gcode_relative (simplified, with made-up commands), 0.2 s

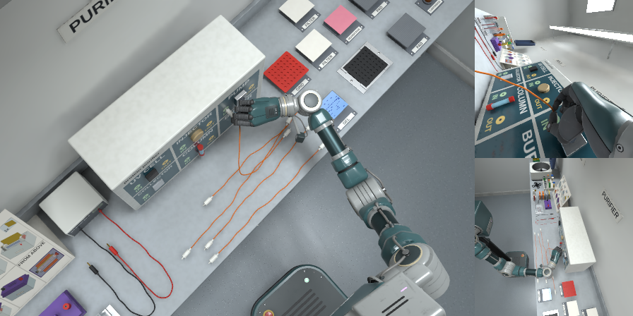R 669 -161 197, 71 53 -47, -10 73 67, 0, tips 17 36 107, 19 55 108, 6 44 74, -10 41 66, -21 40 59. Base. Camera 292 161 1483, 20 -19 -96, -65 -76 1

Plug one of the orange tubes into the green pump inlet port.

M100 (thumb) 0.0 3.0 0.0
M100 (index) -0.1 -1.7 0.1
